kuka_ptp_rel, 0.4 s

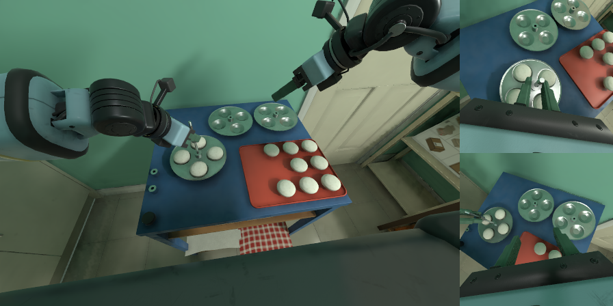R joints 136 58 -89 114 -89 65 -159, 555 -201 1035, 47 37 -80, 62 -79 0, 66. L joints 125 39 -94 118 68 -58 42, 527 57 929, 43 -42 -80, -70 -72 0, 20. Torso joints 358. Base. Camera 205 -10 1251, 60 -8 -79, -13 -99 0

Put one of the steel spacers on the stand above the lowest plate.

L: PTP_REL {A1 -5.81, A2 -0.23, A3 -2.11, A4 -0.59, A5 -7.58, A6 2.67, A7 1.60}
L: GRIP(0.1)
